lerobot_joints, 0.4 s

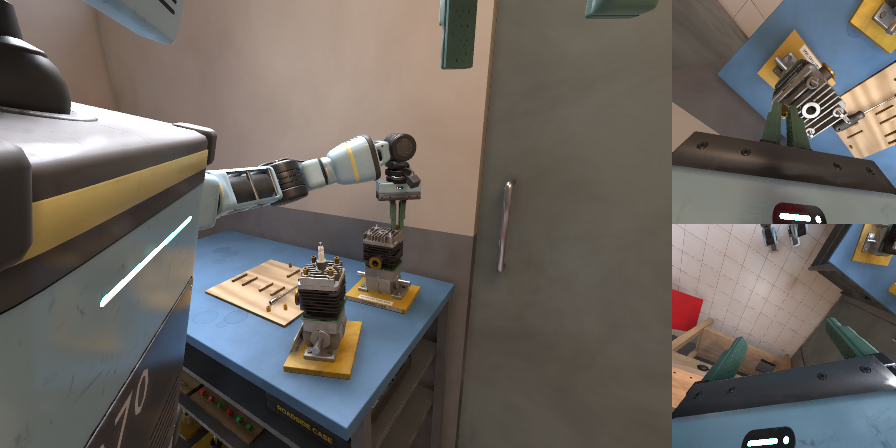R joints 143 19 -77 85 -53 115 -102, 357 -75 534, 0 0 -100, 0 100 0, 110. L joints 91 60 -56 60 73 -105 80, 513 577 215, -1 0 -100, -100 10 1, 9. Torso joints 485. Base. Camera 236 -255 489, 12 95 -30, 99 -14 -4
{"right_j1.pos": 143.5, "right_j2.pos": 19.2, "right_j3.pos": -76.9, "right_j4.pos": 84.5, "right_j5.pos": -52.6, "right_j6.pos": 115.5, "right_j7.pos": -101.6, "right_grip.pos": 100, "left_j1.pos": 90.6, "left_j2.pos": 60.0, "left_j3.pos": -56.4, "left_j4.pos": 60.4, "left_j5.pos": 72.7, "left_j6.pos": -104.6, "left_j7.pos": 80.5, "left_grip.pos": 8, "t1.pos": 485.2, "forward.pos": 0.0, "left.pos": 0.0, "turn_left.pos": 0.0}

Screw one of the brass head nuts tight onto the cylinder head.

{"right_j1.pos": 143.5, "right_j2.pos": 19.1, "right_j3.pos": -77.0, "right_j4.pos": 84.4, "right_j5.pos": -52.7, "right_j6.pos": 115.5, "right_j7.pos": -101.7, "right_grip.pos": 100, "left_j1.pos": 91.2, "left_j2.pos": 59.8, "left_j3.pos": -57.4, "left_j4.pos": 59.9, "left_j5.pos": 73.0, "left_j6.pos": -104.4, "left_j7.pos": 30.8, "left_grip.pos": 0, "t1.pos": 485.1, "forward.pos": 0.0, "left.pos": 0.1, "turn_left.pos": 0.0}
